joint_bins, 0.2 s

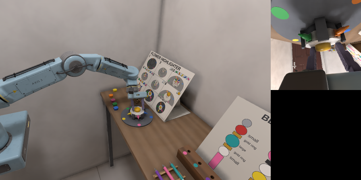R joints -9 69 -3 50 -64 97 -85, 718 -23 55, -16 -63 -76, 97 -25 1, 45. Torso joints 500. Base. Camera 403 -667 596, 38 77 -51, 90 -43 3

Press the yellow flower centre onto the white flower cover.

128 128 128 128 128 128 128 162 128 128 128 128
